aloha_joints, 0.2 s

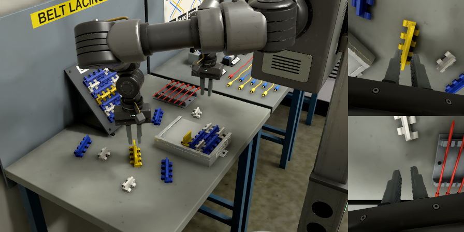R joints 84 17 -122 108 -59 -15 -105, 419 -146 67, 0 0 -100, 97 22 0, 18. L joints 83 34 -118 103 -60 -12 106, 463 261 73, -1 -1 -100, 77 64 -1, 18. Torso joints 904. Base. Camera -181 1057 815, 44 -71 -54, -85 -53 0
[1.455, 0.600, -2.056, 1.799, -1.048, -0.205, 1.858, 0.16, 1.467, 0.295, -2.132, 1.884, -1.028, -0.265, -1.825, 0.16, 0.904, 0.000, 0.000, 0.000]

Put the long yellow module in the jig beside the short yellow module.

[1.437, 0.594, -2.055, 1.780, -1.040, -0.221, 1.856, 0.16, 1.465, 0.296, -2.133, 1.882, -1.027, -0.265, -1.827, 0.16, 0.904, 0.000, 0.000, 0.000]
